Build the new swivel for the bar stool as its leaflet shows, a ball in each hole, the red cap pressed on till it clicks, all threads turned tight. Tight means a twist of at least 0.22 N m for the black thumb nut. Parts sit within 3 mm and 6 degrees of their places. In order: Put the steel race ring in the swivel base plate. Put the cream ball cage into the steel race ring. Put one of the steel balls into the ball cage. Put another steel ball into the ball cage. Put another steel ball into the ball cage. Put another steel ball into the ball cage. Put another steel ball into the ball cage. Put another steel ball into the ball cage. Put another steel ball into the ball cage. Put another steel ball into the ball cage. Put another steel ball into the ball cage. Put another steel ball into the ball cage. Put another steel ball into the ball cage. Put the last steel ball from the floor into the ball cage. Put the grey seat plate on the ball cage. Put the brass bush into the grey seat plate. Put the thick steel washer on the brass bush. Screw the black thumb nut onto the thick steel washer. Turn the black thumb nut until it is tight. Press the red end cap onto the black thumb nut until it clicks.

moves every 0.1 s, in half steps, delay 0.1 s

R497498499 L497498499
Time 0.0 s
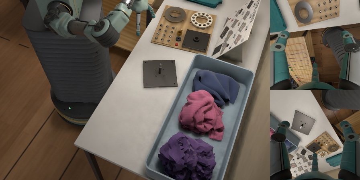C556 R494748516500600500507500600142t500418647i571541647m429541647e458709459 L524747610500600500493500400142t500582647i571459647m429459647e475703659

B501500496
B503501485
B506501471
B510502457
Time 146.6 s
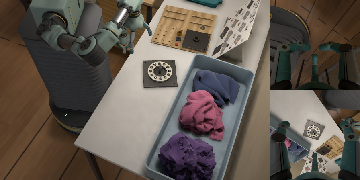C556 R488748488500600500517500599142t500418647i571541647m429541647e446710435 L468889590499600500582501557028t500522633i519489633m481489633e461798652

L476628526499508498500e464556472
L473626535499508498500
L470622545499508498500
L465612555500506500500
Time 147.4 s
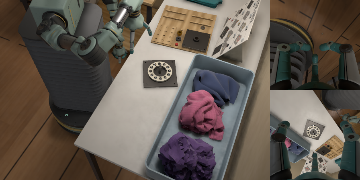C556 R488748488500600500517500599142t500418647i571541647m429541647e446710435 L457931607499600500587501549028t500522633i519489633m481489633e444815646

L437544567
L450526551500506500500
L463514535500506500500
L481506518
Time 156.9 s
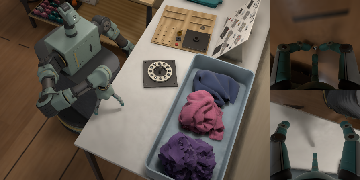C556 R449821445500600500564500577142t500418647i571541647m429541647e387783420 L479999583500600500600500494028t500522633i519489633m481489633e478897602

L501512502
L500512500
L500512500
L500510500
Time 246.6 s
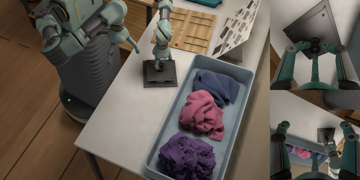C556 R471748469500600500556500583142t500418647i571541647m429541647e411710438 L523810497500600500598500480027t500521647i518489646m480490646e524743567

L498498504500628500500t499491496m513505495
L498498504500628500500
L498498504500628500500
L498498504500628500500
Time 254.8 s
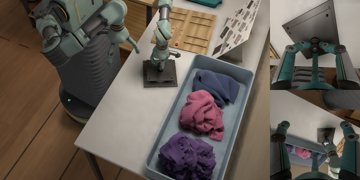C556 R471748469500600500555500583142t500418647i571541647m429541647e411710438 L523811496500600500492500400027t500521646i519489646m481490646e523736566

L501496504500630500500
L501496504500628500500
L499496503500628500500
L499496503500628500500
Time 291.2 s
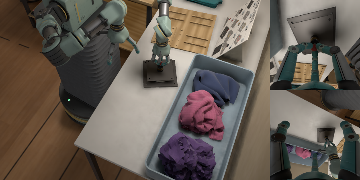C556 R471748469500600500555500583142t500418647i571541647m429541647e411710438 L523805496500600500405500469012t500511647i514492646m487493646e522729565

hold
hold
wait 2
L495500503
L493500505
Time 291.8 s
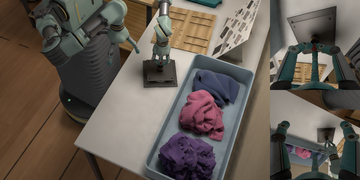C556 R471748469500600500555500583142t500418647i571541647m429541647e411710438 L523805496500600500405500469012t500511647i514492646m487493646e522729565

L493500505
hold
L498500501
L498504501
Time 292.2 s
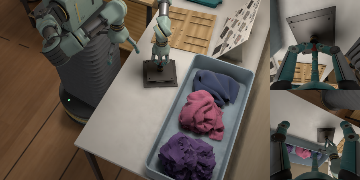C556 R471748469500600500555500583142t500418647i571541647m429541647e411710438 L522805496500600500405500469012t500511647i514492646m487493646e522729565

L499508503
L499510503
L499510503
L499510503
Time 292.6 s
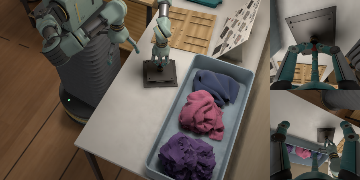C556 R471748469500600500555500583142t500418647i571541647m429541647e411710438 L522807496500600500405500469012t500511647i514492646m487493646e522730565

L498506504
hold
Lt500491496i491506496m511508494
Lt500490495i490506495m512509493
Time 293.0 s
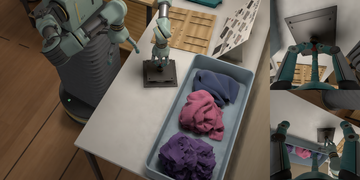C556 R471748469500600500555500583142t500418647i571541647m429541647e411710438 L522808496500600500405500469012t500511647i514492646m487493646e522730565

Lt500489495i488507494m514510492
L499498503
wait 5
Lt500486492i484509491m518512488
L498502504t500480487i477514484m525516481
L498506504t500479487i476514484
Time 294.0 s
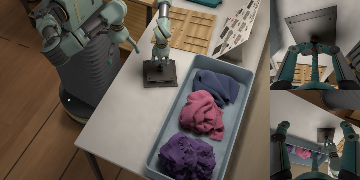C556 R471748469500600500555500583142t500418647i571541647m429541647e411710438 L522808496500600500405500469011t500511647i513493646m487493646e522730565

L499508503
L499510503t501481489
L499514503
L499516503
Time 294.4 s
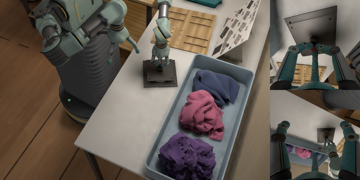C556 R471748469500600500555500583142t500418647i571541647m429541647e411710438 L522808496501600500405500469010t500510646i513493645m488494646e522731565

L501518504
L501522504
L501498502500500500500t500480488i476514483m525514482
hold
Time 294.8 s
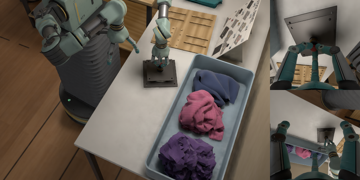C556 R471748469500600500555500583142t500418647i571541647m429541647e412710438 L522808496500600499405500469010t500510646i513493645m488493646e522731565

hold
L499500503
hold
hold
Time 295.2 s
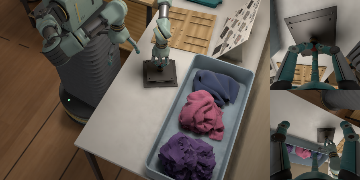C556 R471748469500600500555500583142t500418647i571541647m429541647e412710438 L522808496500600500405500469010t500510646i513493645m488493646e522731565

L501496504500500500500
L501492504
hold
Lt500482489i478512486m523513485
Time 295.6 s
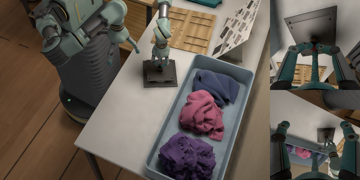C556 R471748469500600500556500583142t500418647i571541647m429541647e411710438 L522808496500600500405500469010t500510646i513493645m488494646e522731565

Lt500479487i476513484m525514482
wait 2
Lt500484491i481511488m520511487
Lt500494498i493504497m507504497
L499480503t500501500i501500500m499500500
L498462504t500502500i502499500m498499500
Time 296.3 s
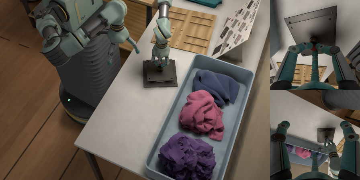C556 R471748469500600500556500583142t500418647i571541647m429541647e411710438 L522808496500600500405500469011t500511647i514493646m487493646e522730565

L498432504t500503499i502498499m497498499
L495410506t500505500i504497500m496497500
L482398512t500515500i511493500m489493500
L467396523t500522500i518489501m483490501
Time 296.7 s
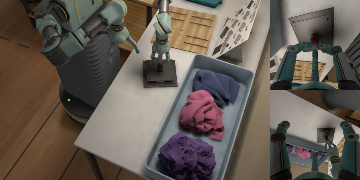C556 R471748469500600500555500583142t500418647i571541647m429541647e411710438 L522796497500600499405500469019t500515646i517491646m484491646e521721567

L444412536t500520500m485491501
L428434547i509495501
L423460550i503498500
L430478546
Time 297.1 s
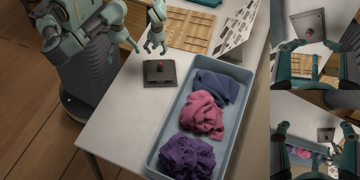C556 R471748469500600500555500583142t500418647i571541647m429541647e411710438 L512782502501600499405500469058t500537647i532481647m469482647e521712573

L448488533
L464494522
L480496514
hold
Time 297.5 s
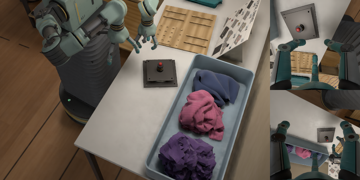C556 R471748469500600500555500583142t500418647i571541647m429541647e412710438 L503780508501600499405500469059t500538647i533481646m468482647e521710575

hold
hold
hold
hold
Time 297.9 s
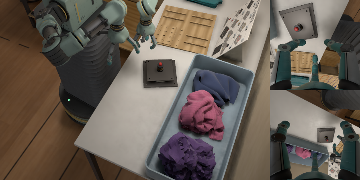C556 R471748469500600500555500583142t500418647i571541647m429541647e412710438 L503780508500600500405500469059t500538647i533481646m468482647e521710575

hold
hold
hold
hold
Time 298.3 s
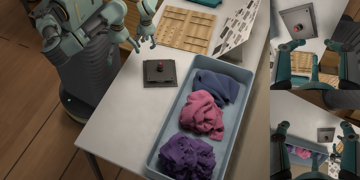C556 R471748469500600500555500583142t500418647i571541647m429541647e412710438 L503780508500600500405500469059t500538647i533481646m468482647e521710575

hold
